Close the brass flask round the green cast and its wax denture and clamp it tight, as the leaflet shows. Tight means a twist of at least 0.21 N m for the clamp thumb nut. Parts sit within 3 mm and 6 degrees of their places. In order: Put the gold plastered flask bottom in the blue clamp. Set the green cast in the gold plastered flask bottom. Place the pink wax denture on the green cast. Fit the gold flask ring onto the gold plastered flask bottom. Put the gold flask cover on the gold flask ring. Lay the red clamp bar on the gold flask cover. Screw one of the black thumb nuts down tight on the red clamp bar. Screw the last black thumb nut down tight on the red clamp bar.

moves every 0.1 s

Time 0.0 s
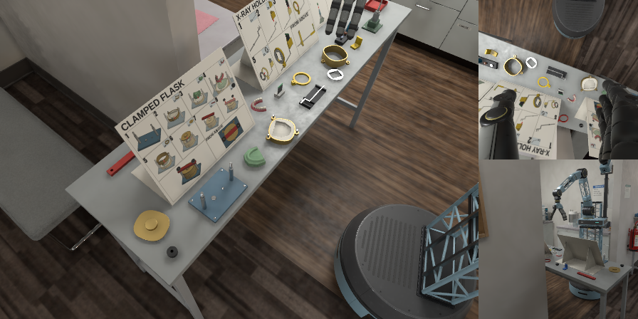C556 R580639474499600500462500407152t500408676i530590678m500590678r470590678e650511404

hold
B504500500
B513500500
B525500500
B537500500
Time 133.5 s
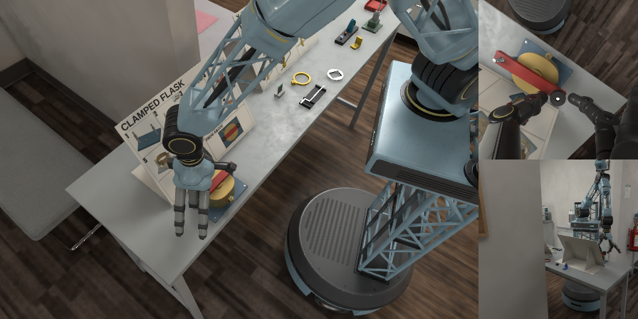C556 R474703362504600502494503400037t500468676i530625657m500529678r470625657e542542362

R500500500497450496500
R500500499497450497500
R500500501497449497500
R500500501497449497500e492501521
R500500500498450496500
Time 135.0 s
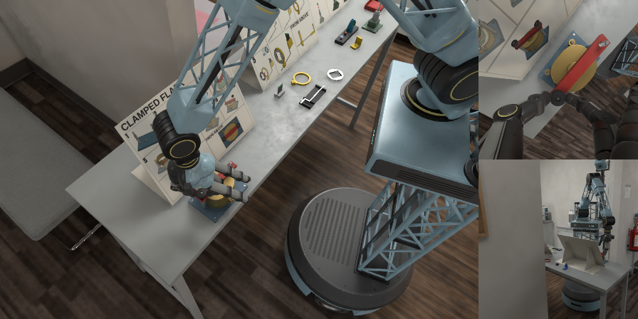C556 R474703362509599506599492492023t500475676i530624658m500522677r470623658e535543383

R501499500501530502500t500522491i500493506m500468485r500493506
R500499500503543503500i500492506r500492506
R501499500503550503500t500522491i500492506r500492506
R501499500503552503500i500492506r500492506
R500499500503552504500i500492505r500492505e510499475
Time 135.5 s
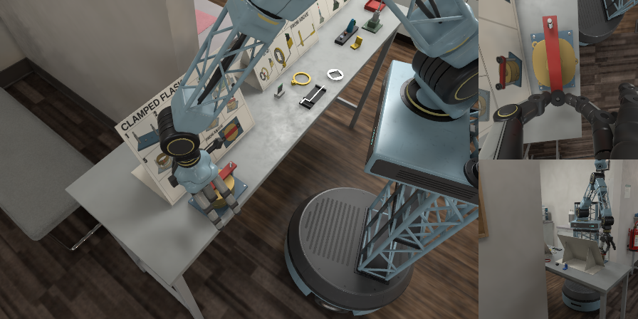C556 R474703362507600503559498419021t500476675i530612667m500520676r470611667e538542374

R500498500503551504500i500492505m500470487r500492505
R500498500503551504500i500492505r500492505e511500473
R500499501503551503500i500492505r500492505
R500498500503551503500i500493504r500492504e511503471
R500498500503551504500
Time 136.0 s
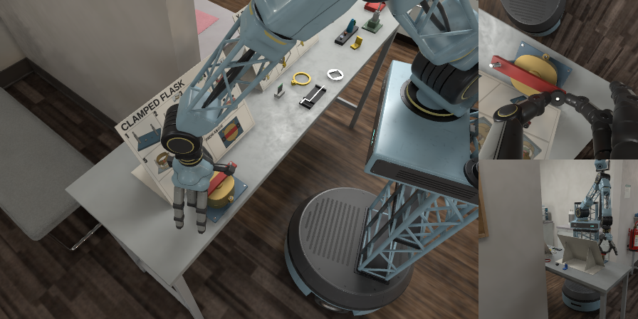C556 R474703362503600502466503406021t500475676i530600674m500520676r470599674e543543360

R501498500504551504500
R501499501504550503500t500523490i500498500r500496501e512508467
R500499501503549503500
R500499500503548503500i500498501r500498501e512512466
R500498500503543502500i500497501
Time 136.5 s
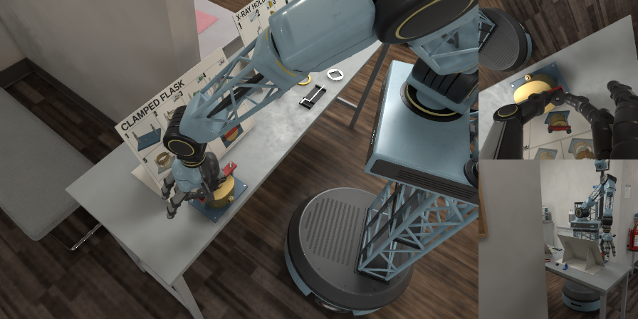C556 R474703362500600504404502471021t500475676i530597675m500520676r470595676e548547344

R500498500503535502500
R500499501502529502500
R501498501502527501500
R500498500502527501500e507512479
R500499500502527501500
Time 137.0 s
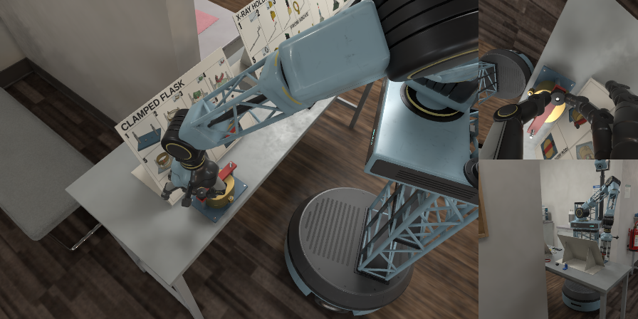C556 R474703362501600507404499526021t500476676i530594676m500520677r470595676e552553333

R501499501502527502500
R500499501502527502500
R500498501501527502500
R500498501501527501500e505513483
R500499501502528501500
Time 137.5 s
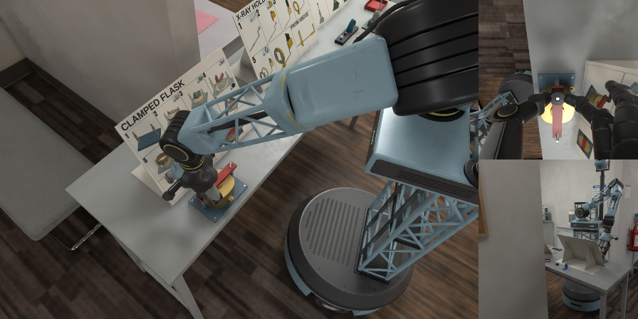C556 R474703362502600509429495571021t500476675i530594676m500520677r470595676e554559324

R500499500502528502500
R500498501501527502500
R500498501501527502500
R500499501502528502500e504515486
R500499501502528502500
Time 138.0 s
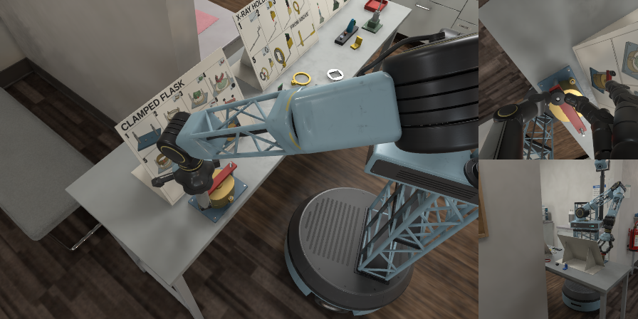C556 R474703362504599510474491596021t500476675i530594676m500521677r470595676e556566317

R500498501502523501500
R500499501501516501500
R501499501501512501500
R500500500500499500500
R500500500
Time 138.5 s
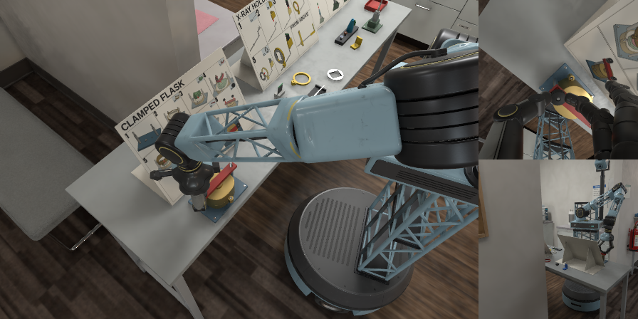C556 R474703362505599510490490599021t500477675i530594676m500521677r470595676e557569314

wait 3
Rt500517493m500474489
Rt500507498m500490497
Rt500499500m500500501
Rm500501500
Rt500499500
Rm500500499
Rt500498500m500502500
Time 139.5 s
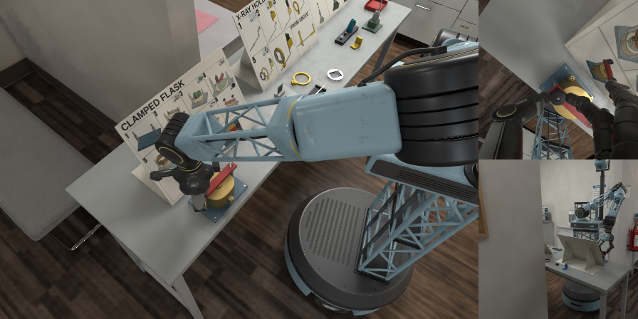C556 R474703362505599510490490599026t500474675i530594676m500524678r470595676e557569314

Rt500495500i500509496m500506500r500509496
Rt500493500i500519490m500506500r500519490
Rt500495500i500520489m500504500r500523486
R500499501t500498500i500518488r500519487
R500491501i500513490r500510492
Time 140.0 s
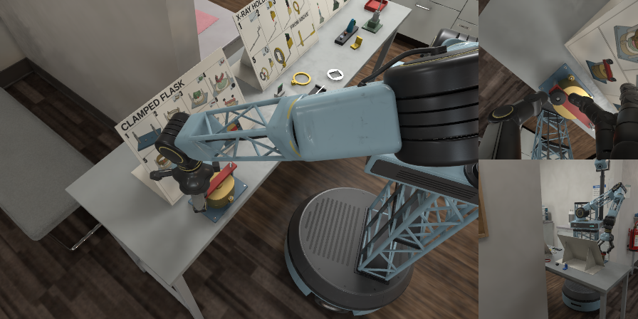C556 R474703362505599510490490599037t500468675i530617664m500529678r470619662e557569315

R500482501t500498500i500509492m500502500r500507494
R501470504t500497500i500506495m500503500r500504496e510485503
R502460509m500503500e513480505
R503454521r500502498e511474512
R505453532500499499500e508471518
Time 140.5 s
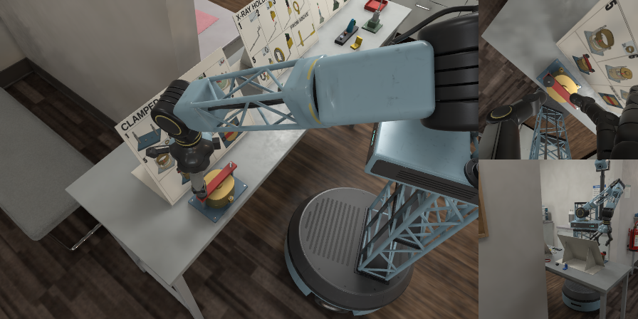C556 R475683368504599510490490599043t500466675i530625657m500532678r470624657e562559318

R505454539500493499500e507468524
R506456542499486500500e507465529
R505458545499482500500
R502461547500480500500
R497465549500479500500
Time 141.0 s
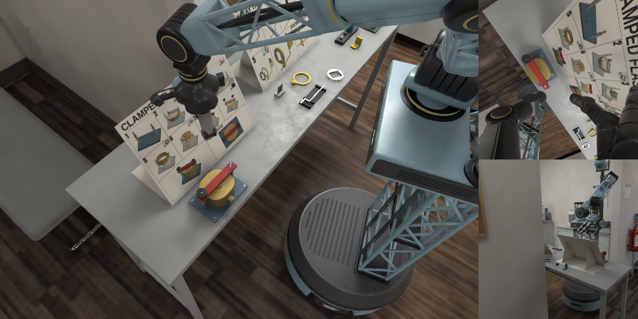C556 R477660392500600509462491592043t500466675i530625657m500532678r470624657e566539334

R492469551499479500500e494477540
R487475554499480500500e486484540
R482482555499480500500e480491538
R479489553499480500500e474500532
R477493549499481500500e473505531
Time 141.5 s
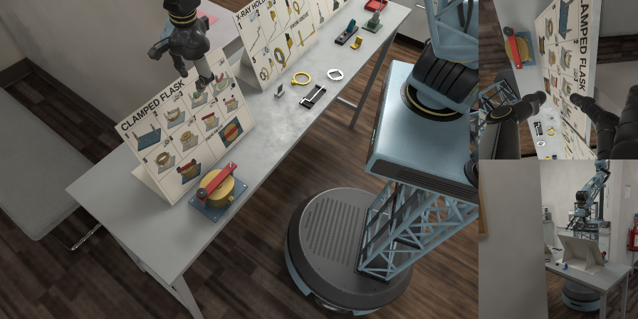C556 R468650421497600507429493571043t500466675i530625657m500532678r470624657e558532355

R476497546499483500500
R476501545499483500500
R477504546499483501500
R479509546499483501500
R481513547499482501500e473514535
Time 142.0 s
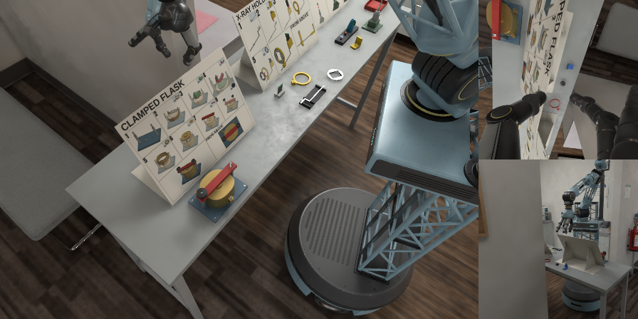C556 R456652446496600504410495544043t500466675i530625657m500532678r470624657e543536375

R486522546499481500500
R493531543499481500500
R503541536499483501500
R510549528499485501500
R511556519500491501500e482518519
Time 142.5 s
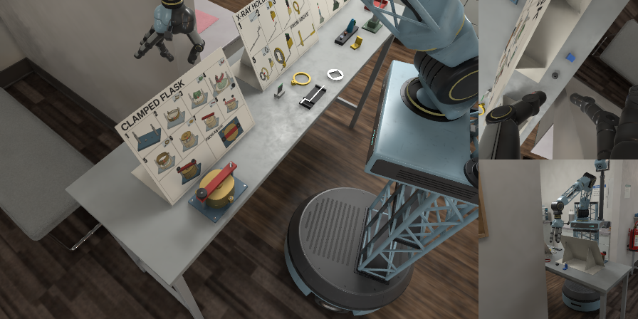C556 R456673465496600500401496513044t500465675i530625657m500532678r470624657e531545394

R508559513e480523513
R506560508e479526511
R505560505e479528511
R503555502e481527510
R501548500e484524509
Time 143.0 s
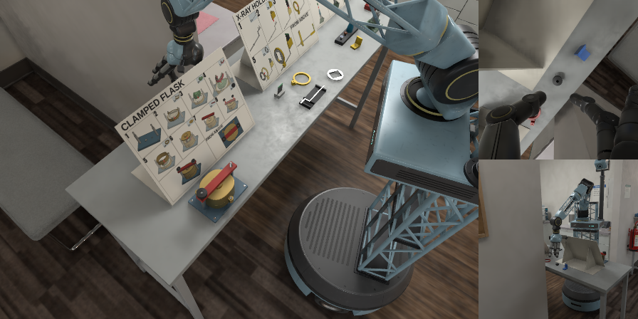C556 R458704469496600500401496512044t500465675i530625657m500532678r470624657e520560401

R501535499e489518507
R501523499e493512504
R501511500
hold
hold
hold
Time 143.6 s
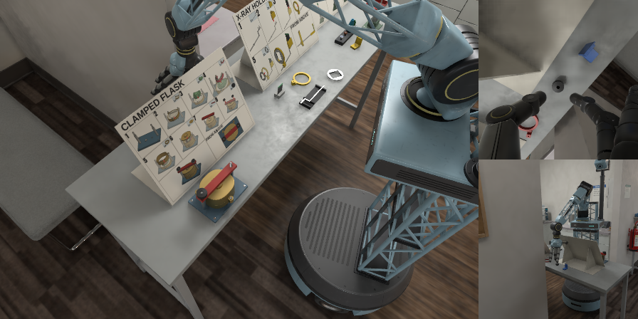C556 R458712469496600501401496513044t500465675i530625657m500532678r470624657e516565403

hold
hold
R500500500
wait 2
R499507499500499500500
R498515499
R498521500
R500523500
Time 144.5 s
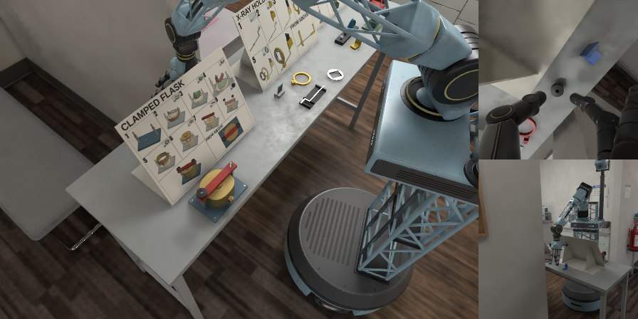C556 R457718469496600501401496512044t500465675i530625657m500532678r470624657e514569405

R501520500
R500515500
R500507500
hold
hold
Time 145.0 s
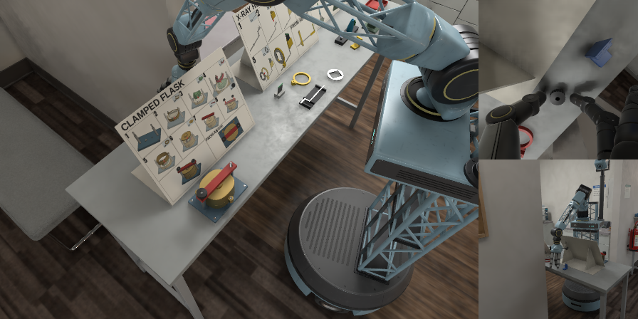C556 R457725469496600501401496512044t500465675i530625657m500532678r470624657e512573407

Rt500501500m500498500
Rt500504500m500495500
Rt500508500m500491500
Rt500511500m500489500
Rt500510501m500495500
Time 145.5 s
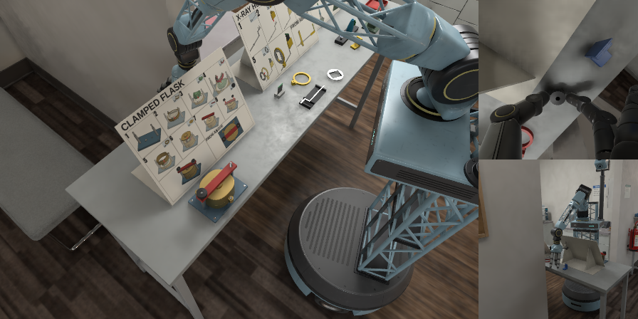C556 R457725469496600501401496512027t500473676i530625657m500523678r470624657e512573407

Rt500504501m500495500
Rt500500499m500496499
Rt500503498i500498502m500490497r500497503
Rt500507497i500494505m500485495r500493506
Rt500509497i500491508m500485494
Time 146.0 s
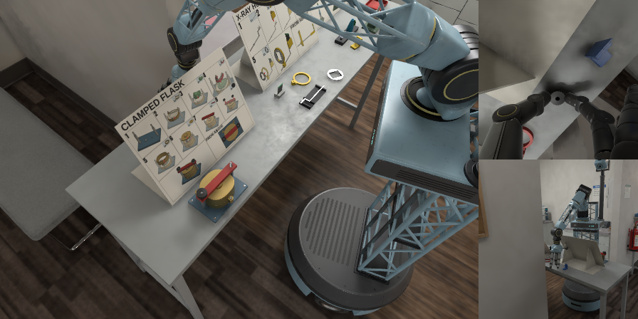C556 R457725469496600501401496512023t500474676i530621660m500521678r470620661e512573407

Rt500510497i500492507m500485495r500492506
Ri500492506r500492506
Ri500492506m500486495r500492506
R500498500i500494504r500492505
R500495500r500492505
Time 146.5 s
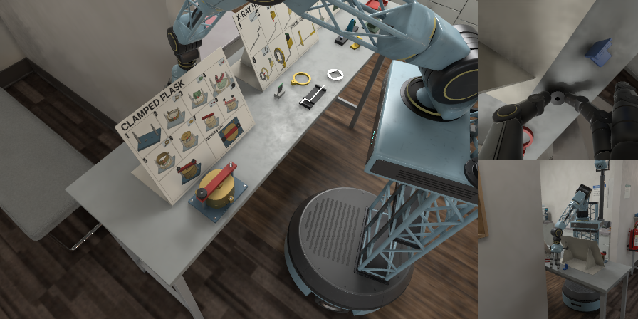C556 R457724469496600501401496512023t500475676i530608670m500521678r470609669e513573407

R500490500i500499500r500492505e502496496
R500485500i500497502r500492505e503493495
R500481500i500495503r500492504e505490495
R500479500e506488495
R500481500e506490496
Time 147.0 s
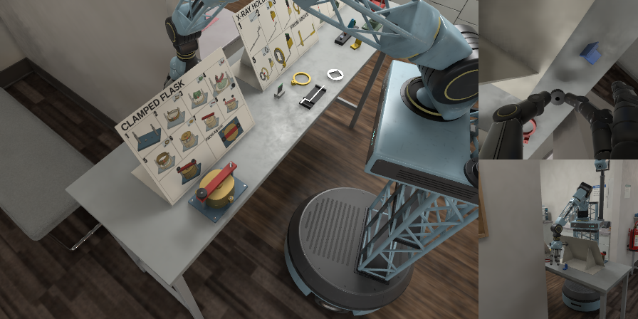C556 R457715469495600501401495512023t500475676i530604673m500521678r470598675e515568404

R500485500i500498501r500496501e505492497
R501492500
Ri500498501
hold
hold
R500490500i500498501
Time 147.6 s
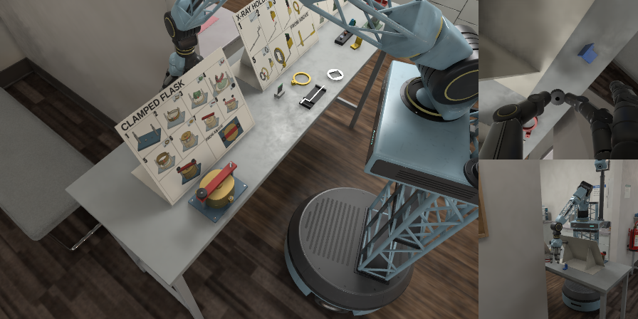C556 R458712469496600501401496512023t500475676i530602674m500521678r470594676e516565403

R500479500
R500464500
R500452500500498499500e515476491
R501442499500490499500i500498501e521469493
R504439497499480500500e527464499
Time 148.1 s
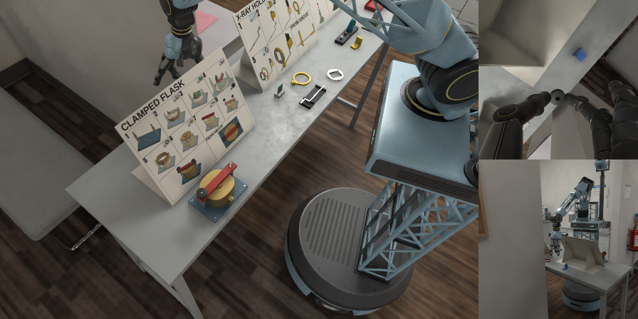C556 R457691468496600501400496506023t500475676i530600675m500521678r470594676e524553400

R508438496499471500500e532461502
R511438493500466499500
R516440487500464499500
R521443483500464499500
R528448479499464499500e547462499
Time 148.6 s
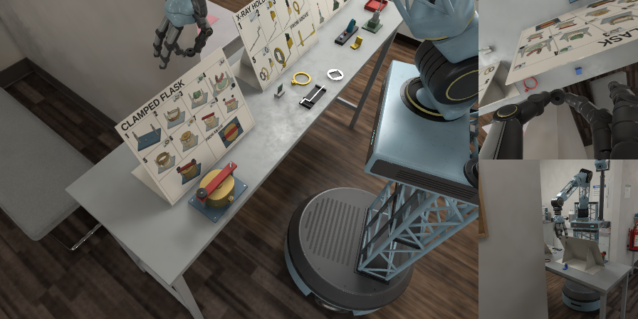C556 R465659463496600498415495447023t500475676i530599675m500521678r470594676e545531402

R533453474499464499500e549464497
R536460468500464499500
R538466463500464499500
R537477456500464498500
R533488450500464498500
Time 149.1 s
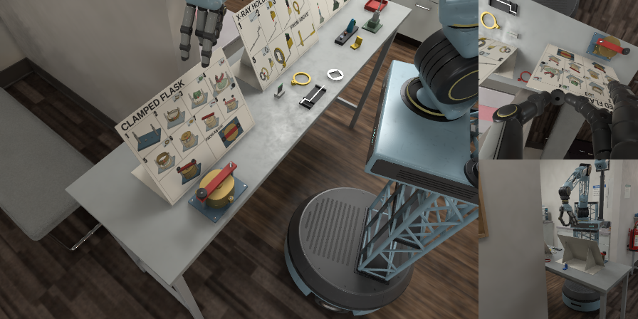C556 R484639445497600497466496406023t500475676i530599675m500521678r470594676e574513400

R528501445499464499500
R524512444499464499500
R519523445500464499500
R514531447500464499500e498501489
R509539452499464499500e486506487
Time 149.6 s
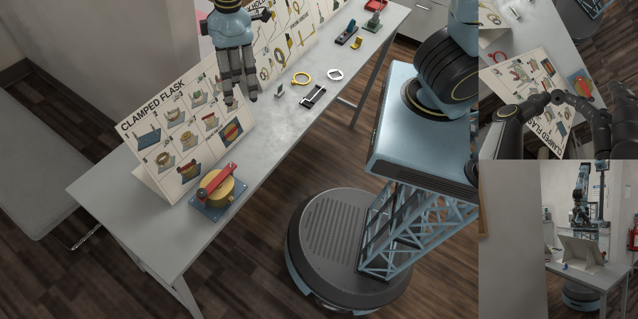C556 R496647415501600497533497406023t500475676i530599675m500521678r470594676e585509396

R505545456499465499500
R501549462499465500500
R498552466499465500500
R497554469499465500500
R496554471499465500500
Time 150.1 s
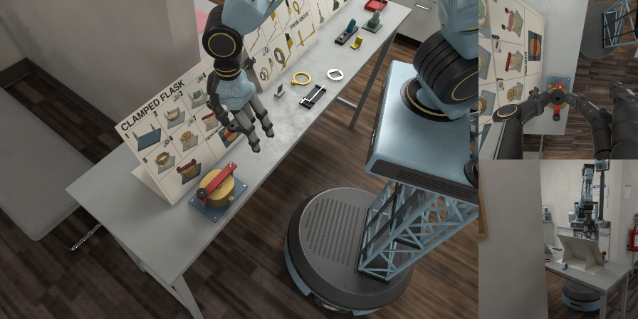C556 R496675395504600498585495447023t500475676i530598675m500521678r470594676e567517391

R497551477499468501500e460523504
R498546483499473501500e463522515
R499534491499483501500e472517518
R499522497499493501500e482512515
R500510500e492505510
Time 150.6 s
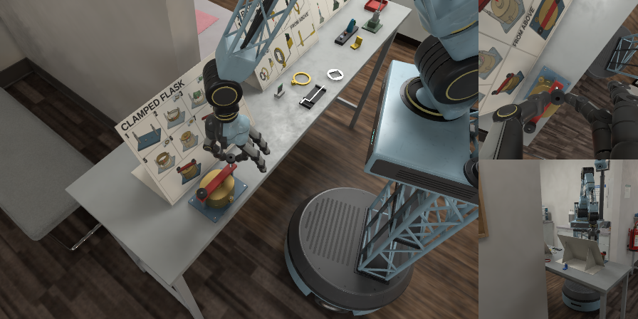C556 R495696387505600500599495485023t500475676i530598675m500521678r470594676e550528396

hold
R500499501
hold
hold
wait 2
R500500500
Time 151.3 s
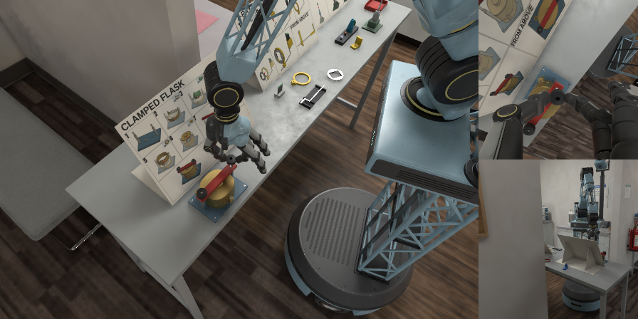C556 R495697387504600499599496485023t500475676i530598675m500521678r470594676e549528397

R499501500
R499503501e497502506
R500504501e497502509
R500504501e497502508
R500504500e497502506
